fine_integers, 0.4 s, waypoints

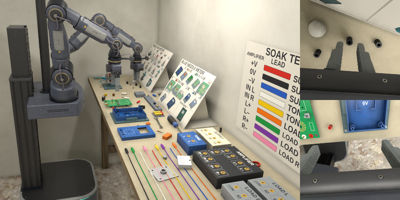R 321 -300 168, 0 0 -100, 0 -100 0, 110. L 572 212 48, -1 0 -100, 27 -96 0, 24. Base. Camera 34 -1836 646, 28 90 -34, 96 -29 3
32107,-29980,16839,-31408,16,31,11000,57187,21185,4842,-31107,-4247,108,2387,0,0,0

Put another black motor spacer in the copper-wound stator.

32107,-29968,16841,-31410,16,14,11000,57162,21218,3697,-30186,-8726,11,2387,8,4,0
